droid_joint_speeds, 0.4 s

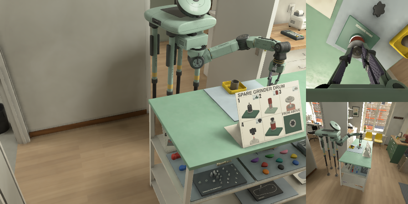R joints -63 112 82 76 -110 -103 -127, 751 210 1023, 0 0 -100, -94 -34 0, 25. Torso joints 618. Base. Camera 1624 -1266 1891, -70 45 -55, 54 84 0

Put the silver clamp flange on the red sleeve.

[0.00, 0.00, 0.00, 0.00, 0.00, 0.00, 0.00, 0.68, 0.000, 0.000, 0.000, 0.000]
